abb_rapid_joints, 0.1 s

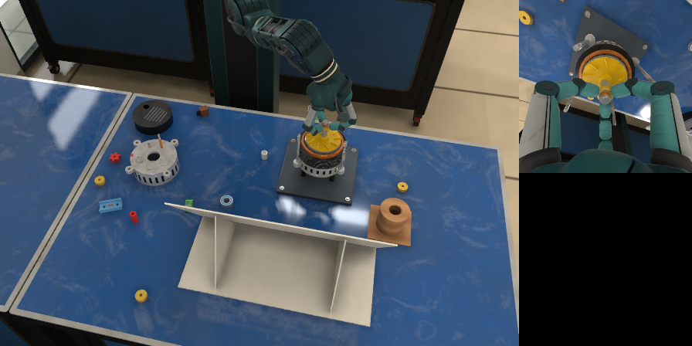R joints -40 24 92 28 -86 139, 408 340 164, 0 0 -100, -7 -100 0, 19, tips 0 -19 135, 16 9 135, -15 8 135. Torso joints 776. Base. Camera 1214 387 981, -61 -16 -78, -24 97 -1
MoveAbsJ [-39.9,23.9,91.9,27.6,-86.4,139.2], vmax, fine, tool0;
g_MoveTo 19.1;
Set_thumb [0.0,-18.7,135.2];
Set_index [15.6,9.0,134.9];
Set_middle [-14.6,8.4,135.2];
Set_torso [775.9];
Set_base [0.0,0.0,0.0];

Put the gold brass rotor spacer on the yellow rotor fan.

MoveAbsJ [-39.9,23.1,89.7,27.8,-83.6,137.8], vmax, fine, tool0;
g_MoveTo 4.2;
Set_thumb [0.0,-16.1,133.8];
Set_index [13.8,7.3,133.0];
Set_middle [-12.1,6.9,133.1];
